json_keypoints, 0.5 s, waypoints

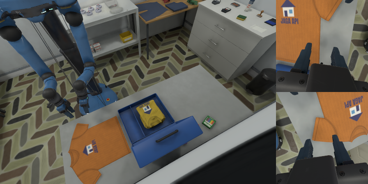R 581 -30 973, 29 17 -94, 96 -2 29, 47. L 583 88 973, 28 -18 -94, -96 2 -29, 46. Base. Camera 1129 394 1823, -54 11 -83, 31 95 -8
{"right": {"points": [546.4, -49.4, 1085.8, 549.6, -28.9, 963.0, 613.3, -30.3, 982.5]}, "left": {"points": [549.9, 109.3, 1086.6, 551.7, 88.3, 963.8, 615.2, 87.0, 982.9]}, "base": [0.0, 0.0, 0.000]}

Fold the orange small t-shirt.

{"right": {"points": [546.7, -48.0, 1085.7, 549.9, -27.7, 962.9, 613.6, -29.1, 982.4]}, "left": {"points": [550.2, 110.7, 1086.3, 551.9, 89.4, 963.6, 615.5, 88.1, 982.7]}, "base": [-6.4, -9.4, -0.003]}
